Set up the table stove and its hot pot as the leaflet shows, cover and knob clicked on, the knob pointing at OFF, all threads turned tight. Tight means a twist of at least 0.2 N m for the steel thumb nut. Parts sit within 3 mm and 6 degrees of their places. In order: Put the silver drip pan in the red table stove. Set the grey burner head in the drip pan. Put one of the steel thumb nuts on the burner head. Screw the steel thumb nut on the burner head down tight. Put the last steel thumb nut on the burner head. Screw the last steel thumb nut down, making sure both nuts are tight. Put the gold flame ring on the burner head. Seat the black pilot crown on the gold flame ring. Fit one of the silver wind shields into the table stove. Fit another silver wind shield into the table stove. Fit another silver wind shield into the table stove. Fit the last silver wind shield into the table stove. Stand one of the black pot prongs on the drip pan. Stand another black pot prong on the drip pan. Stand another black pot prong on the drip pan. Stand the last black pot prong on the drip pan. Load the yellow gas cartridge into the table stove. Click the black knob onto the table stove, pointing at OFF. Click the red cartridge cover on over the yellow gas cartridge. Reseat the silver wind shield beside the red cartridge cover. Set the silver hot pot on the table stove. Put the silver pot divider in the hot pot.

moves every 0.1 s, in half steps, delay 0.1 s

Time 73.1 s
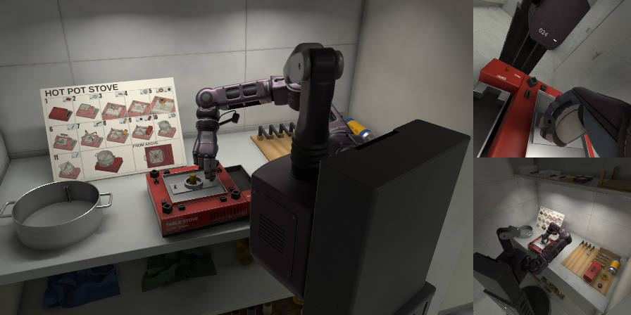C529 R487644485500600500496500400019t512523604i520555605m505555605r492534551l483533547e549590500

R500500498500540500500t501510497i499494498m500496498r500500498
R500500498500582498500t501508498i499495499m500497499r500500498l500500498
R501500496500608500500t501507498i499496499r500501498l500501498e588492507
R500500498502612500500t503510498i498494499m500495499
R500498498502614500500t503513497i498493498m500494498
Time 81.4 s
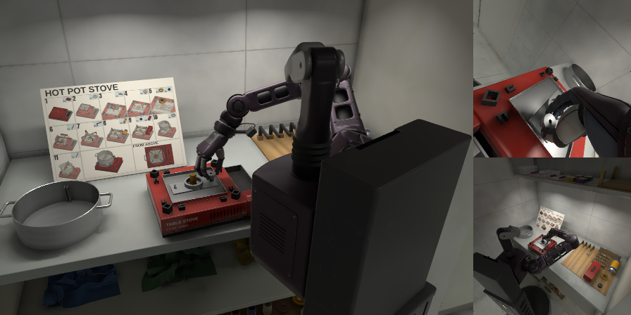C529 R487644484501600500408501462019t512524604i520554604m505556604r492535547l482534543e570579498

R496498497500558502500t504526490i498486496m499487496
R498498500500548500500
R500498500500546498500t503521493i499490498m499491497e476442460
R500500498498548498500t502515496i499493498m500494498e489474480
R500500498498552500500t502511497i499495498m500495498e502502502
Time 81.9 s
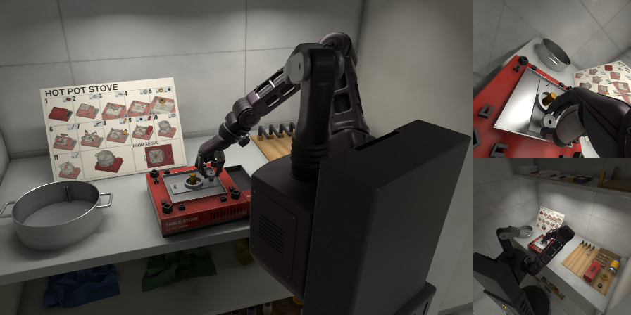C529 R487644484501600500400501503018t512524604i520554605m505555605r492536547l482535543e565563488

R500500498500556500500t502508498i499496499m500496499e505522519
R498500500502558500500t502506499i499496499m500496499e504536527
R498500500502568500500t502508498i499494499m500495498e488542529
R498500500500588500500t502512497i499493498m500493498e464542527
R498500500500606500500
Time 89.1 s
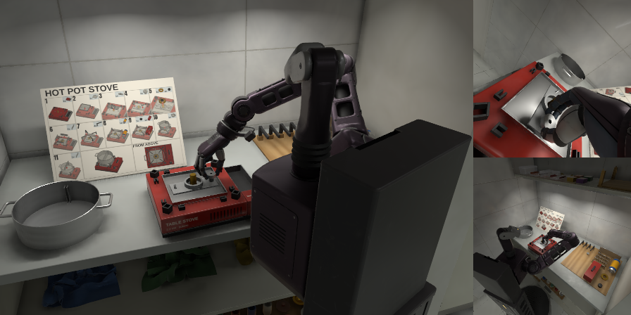C529 R487644484500600500403500477019t512524604i520555605m505555605r491535548l482535544e569572494

R498498498500546500500t503519494m500492497e472430453
R500498498500546500500t503517495i498491498m500493498r500501499e480456469
R500500498500550498500t503515496i498492498m500494498e492484487
R500500498500554498500t503512497i498493498m500495498e501512508
R498500498500558500500t503508498i499494498m500496498e507532523
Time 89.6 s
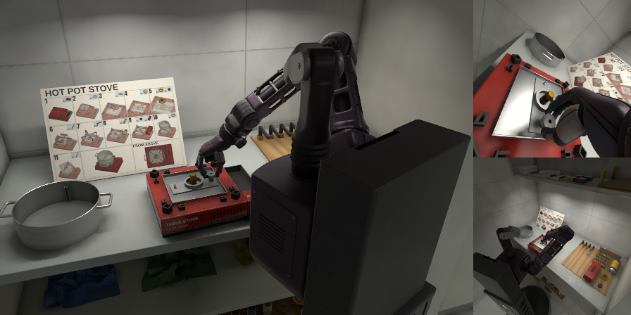C529 R487644484501600500401501515019t511524604i520556606m505556605r492536547l482535543e565562488

R498498500500562502500t503506499i499495499m500497499e500540530
R498500500500580500500t503505499i499496499e477548531
R498500498500600500500t503507498i499494498m500496499r500500501e445532518
R498498498500610500500m500497499e415492485
R499500496502612498500t502509498e394452450
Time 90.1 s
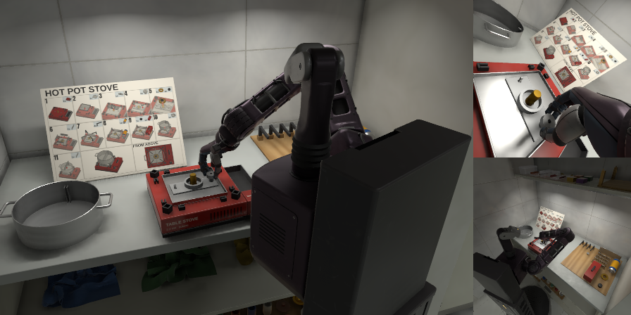C529 R487644485500600499443501582020t513523604i520555605m505556605r492536548l482535543e556570492

R501498496502614498500t502513496i498493498m500495498e385432416
R500498498502614498500t503518495i498491498m499493498r500500499e394440410
R500498498500614500500i498490497m499492497e408470426
R500498498500608500500t503518494i499489497e422488438
R500498498500572500500t503516495m500494498
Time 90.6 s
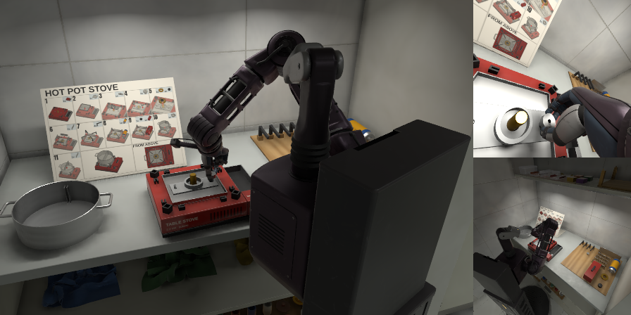C529 R487644484500600499530501596019t513524604i520556605m505555605r492536547l482535543e534560477

R500498498500530498500t502514496i499491498m500496499
Rt502510497i498493498m501497499
Rt502506499i498495499m501499500
Rt502505499i499496499m500499500
Rt501502500i500498500
Rt499500500i501501500m499500500
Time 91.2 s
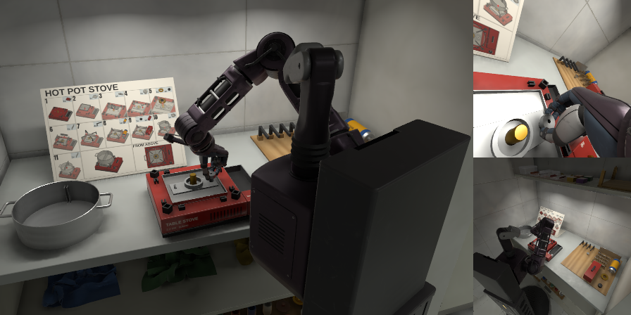C529 R487644484500600499550500587021t513522605i521556606m505555605r492536547l482535543e528560472

Rt500498500i500503500m500503500
Rt500496500i500505500m500505500
Rt500494500i500507500m500507500r500499503l500499501
Ri499505500m500505500l500498504
Rt500497500i499502500r500498504l500499503
Rr500499505l501498503
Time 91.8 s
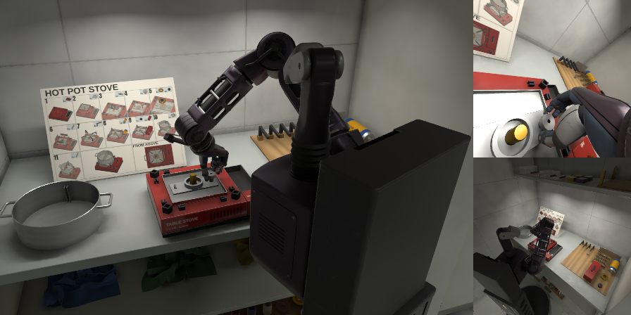C529 R487644484500600499550500587034t512516605i520563606m505562605r492535550l482534545e528559472

Rr500500503l501499504
Rr500501503
Rr500500502
R498498498502494500500
R498498500502460500500
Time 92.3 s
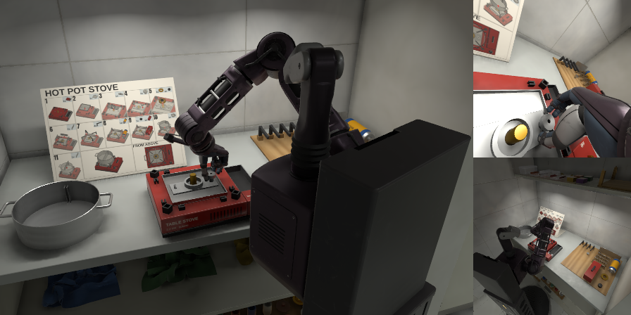C529 R487644484500600500550500587034t512516605i520563606m505563605r492534555l482532549e528560472

R500500500500418500500
R502500498498394500500e574498545
R503498496500388502500
R501500496500388502500e603542580
R499500496500386500500e618572592
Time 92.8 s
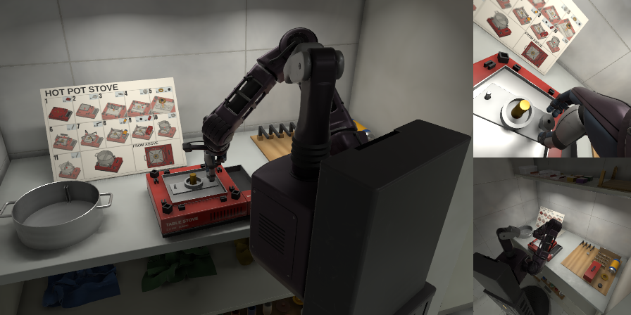C529 R487644484500600500474500597034t512516605i520563606m505563605r492534555l482533550e541559479

R500500500500388500500e618580578
R500500500500390502500e605574554
R498498498500398502500
R500500500498408500500e558536517
R500500500498414500500
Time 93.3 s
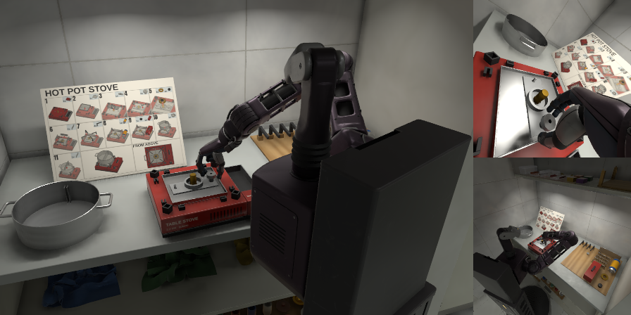C529 R487644484501600500406500534034t512516605i520563606m505563605r492534555l482533550e567575496

R498500500498418502500e527552520
R498498502500420502500e516572527
R498500500500414500500
R498500500500406500500
R498500498500398500500
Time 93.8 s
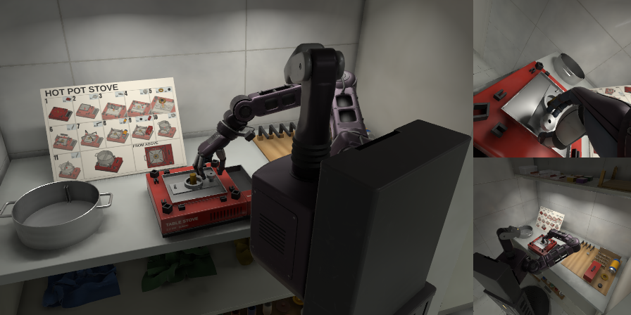C529 R487644485501600500412501452034t512516605i520563606m505563605r492534555l482533550e571592502

R498500498500390500500e440542511
R499500496498394502500
R499500496498406500500e424506497
R500500498500420500500e431474488
R498498498502434500500e437440477
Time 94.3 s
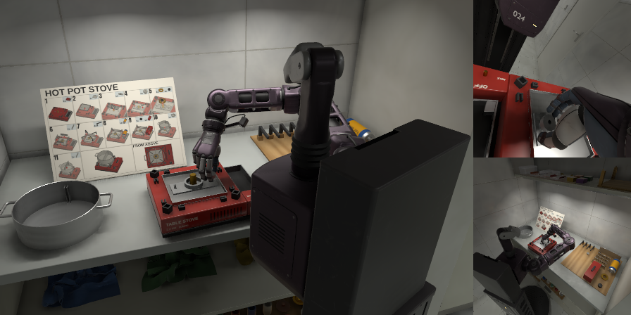C529 R487644484500600499480499402034t512516605i520563606m505563605r492534555l482533550e554596502

R500498498502462500500
R500498498e485478492
hold
hold
Rt500506500i500493500m501495500
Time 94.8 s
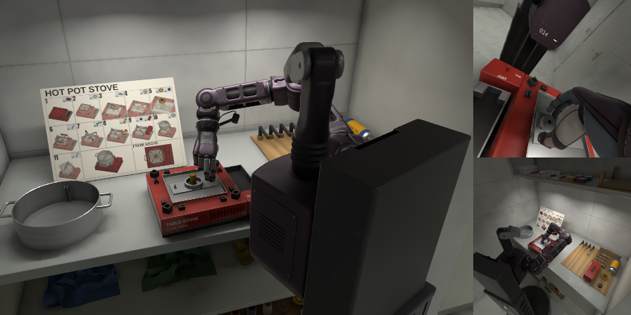C529 R487644485500600499496499400034t512516605i520563606m505563605r492534555l482533550e549590500

R498500498
Rt500506499i500493499m500495500
Rt500502499i500497499m500499500
R501500496t501513497i499493498m500495498r500500499
Rt502523492i498488496m500490496r500500497l500500498
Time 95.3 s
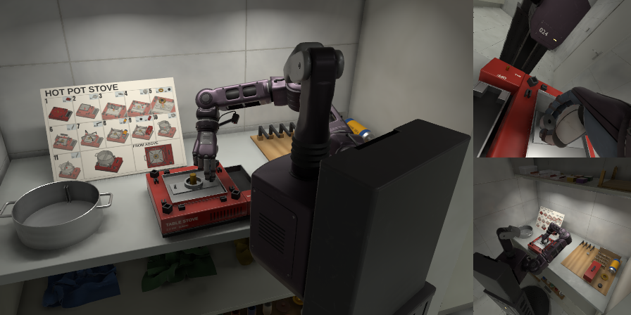C529 R487644485500600499496499400023t512521604i520556605m505557605r492534555l482533550e549590500

Rt502520494i499490497m499492497
Rt502521493i499490497m499493497l501500498
Rt502523492i499488497m499492497r499500498l501500498
Rt502524491i498488496m500491497r499500498
R499498496500514500500t502525491i498487496m500490497r500500498l500500498
R499498496502554500500t502523492i498488496m500491497r500500498l500500498
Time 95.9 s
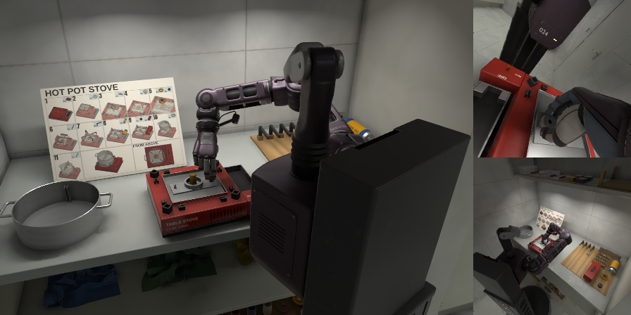C529 R487644485500600499493499400018t513523604i520554605m505555604r492534551l483533546e550590500

R498500498502590500500t502522493i498489497m500492497r500500498
R500500498500608500500t501517495i498492498m500494498r500501498l500501498
R500498498500612500500t501512497i499494499m500496499r500501498e581478496
R498500498500614500500t501508498i499495499m500498499
R498500498500604502500t502506499i499496499r500501499l500501500
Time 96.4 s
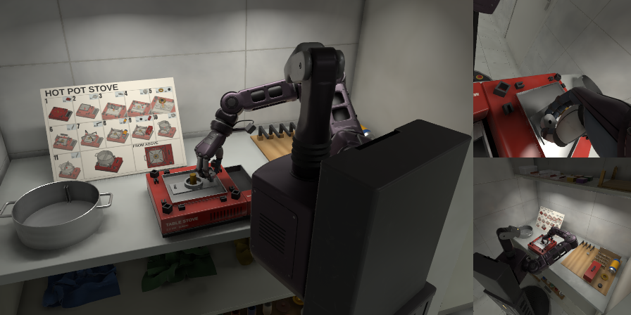C529 R487645484501600501417501444019t511523604i520554606m505556605r492535548l482534544e568584500

R498498498500582502500t502504499i499497499m500499500r500501500e508414461
R498498498500558500500i499498499r500500501l500501501
R498500500500548500500r500500502l500500502
R500500500500546500500t502506499i499497499m500497499e472438457
R500500498500548500500t502510497i499494498m500495498l501500500e485468476
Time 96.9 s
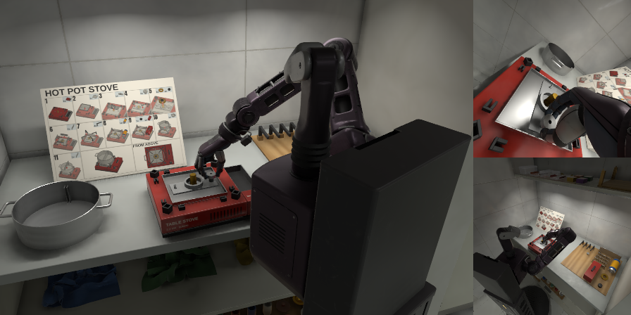C529 R487644484500600500400500494021t512522604i520555605m506556605r492535549l482534545e567566491

R500500498498552500500t502514496i499492498m499493497r500500499l500500499e498500498
R500500500500556500500t502514496l500501498e506524517
R498498500500560500500t503515496i499490498m499491497r499501498e504538529
R498498500500570500500i498490497e489544531
R498500500500588500500t502514496i498491497m500492497e462542525
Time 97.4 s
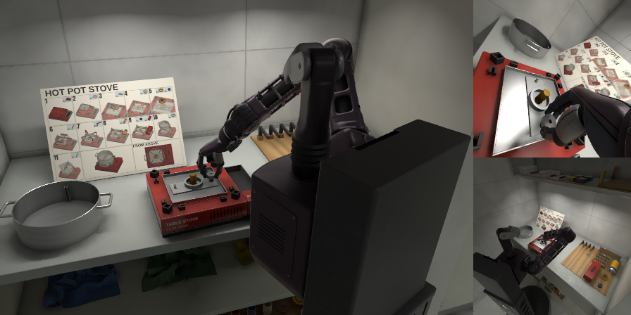C529 R487644484500600499409500541018t513524604i521554606m505556605r491536548l482535543e565566491

R500500500502606500500t501511497i498493498m500494498
R500498498502614500500t500508498i499495499m500496499r500500499e401474469
R500498498500612498500t499507499m500497499e389438431
R502500498500612498500t499506499i499495499e390432409
R502498500502614498500t499504499i499496499m500498499r500500501e401456417
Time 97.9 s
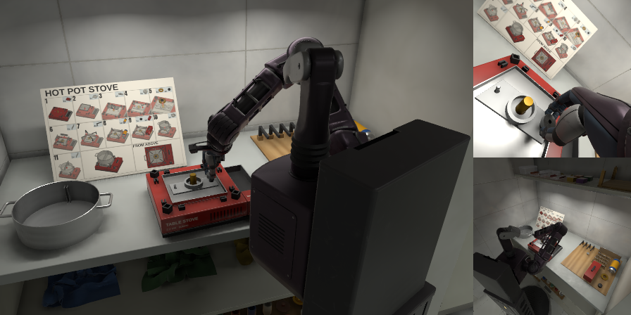C529 R487645484500600499489501599020t513523605i520554606m505556605r491536547l482535543e541562482

R502498498502614498500t499503499i499497499l501499501e413482433
R502500498500592500500t499503499m500499499r500499503l501499502e436494452
R503498496500550500500t499503499i500498499l501499503
R503498496t500505499i499497499m500498499r500499502
Rt501509498i499495499m500496499
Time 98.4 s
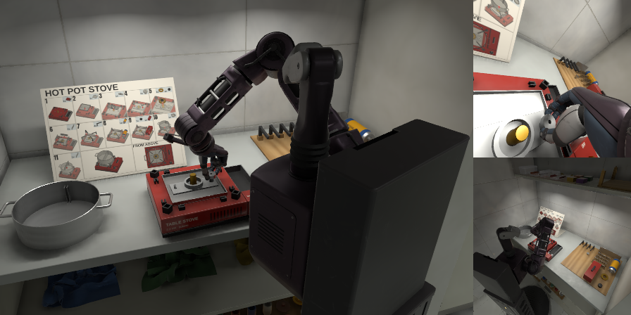C529 R487644485500600500550500586021t512522604i520554605m505556605r491535550l482534546e528559472

Rt501514496i499492498m500494498r500500499l500500499
Rt500508498i499496499m500497499
Rt499500500i500500499m500501500r500500499l500500499
Rt500497500i500503500m500503500r500500501l500500501
Rt500495500i500504500m500505500r500500501
Rt500494500i500508500m500506500r500500502
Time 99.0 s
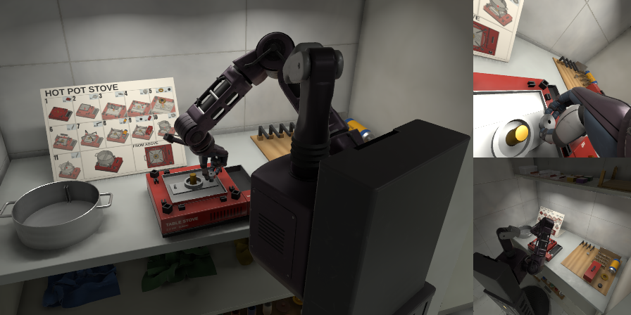C529 R487644484500600500550500586025t513520604i521557605m505559605r491535550l482534546e528559472

Rm500504500l501499502
Rr500500502l501499502
Rt500499500i499501500l501499502
Rm500500501r500500502
Rl500500502
R498500498500480500500r500500502
